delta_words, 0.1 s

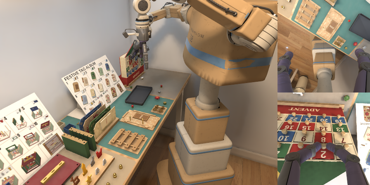R -73 462 1356, -45 87 20, -43 -1 -90, 9, tips 0 -13 146, 0 12 147. L 8 299 828, 0 100 0, -14 0 99, 126, tips 0 75 146, 0 -74 147. Base. Camera 679, -2 49 87, 100 5 0

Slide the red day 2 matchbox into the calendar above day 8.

R right 1 near 1 tipaway 0 open 8t500495500i500505500 L right 0 B500500500
